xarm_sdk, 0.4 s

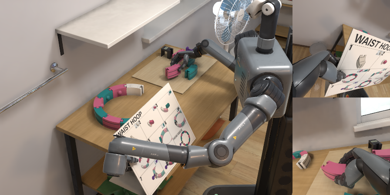R 362 -541 66, 53 52 -67, 70 -71 0, 32, tips 17 21 123, 26 69 125, 6 70 125, -15 70 121. L 581 301 148, -67 -55 -50, -74 44 51, 0, tips 17 -39 124, 24 -52 125, 6 -53 124, -13 -54 121. Camera 510 1409 1205, 1 -82 -57, -100 0 -2
right.set_servo_cartesian([361.7, -540.5, 66.2, 180.0, -48.2, 44.4])
right.set_gripper_position(286)
right.move_thumb(16.7, 20.9, 123.4)
right.move_index(25.6, 69.4, 124.7)
right.move_middle(5.6, 69.8, 124.7)
right.move_ring(-14.6, 70.0, 121.4)
left.set_servo_cartesian([580.7, 300.8, 148.1, 134.4, -44.5, -85.0])
left.set_gripper_position(0)
left.move_thumb(17.3, -39.1, 123.7)
left.move_index(23.9, -52.0, 125.4)
left.move_middle(5.6, -53.1, 124.1)
left.move_ring(-13.2, -53.9, 120.9)

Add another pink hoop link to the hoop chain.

right.set_servo_cartesian([390.1, -509.6, 125.8, 180.0, -48.1, 49.7])
right.set_gripper_position(153)
right.move_thumb(19.9, 54.8, 111.8)
right.move_index(23.6, 50.4, 118.8)
right.move_middle(5.6, 58.7, 121.4)
right.move_ring(-14.6, 64.0, 119.4)
left.set_servo_cartesian([580.4, 300.8, 148.5, 134.4, -44.5, -84.9])
left.move_thumb(24.1, -71.1, 107.7)
left.move_index(21.9, -30.0, 115.0)
left.move_middle(5.6, -45.3, 120.2)
left.move_ring(-14.2, -50.7, 119.7)
